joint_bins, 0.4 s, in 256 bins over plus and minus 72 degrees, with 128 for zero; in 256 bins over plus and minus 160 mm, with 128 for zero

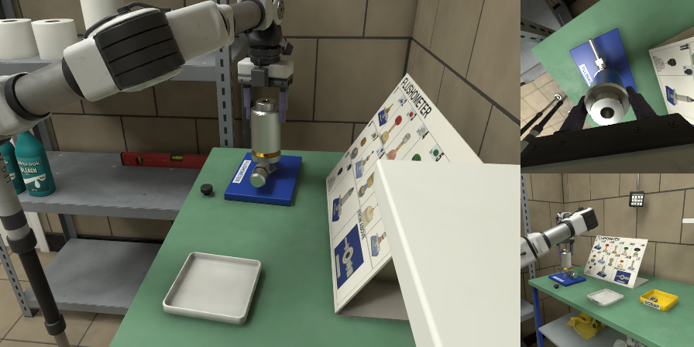R joints 13 111 -90 88 -69 90 0, 704 297 167, 1 1 -100, 97 -26 0, 67. Torso joints 565. Base. Camera 786 -556 477, -10 88 -47, 99 11 -1

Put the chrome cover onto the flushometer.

128 127 129 128 127 129 213 131 129 128 128 128
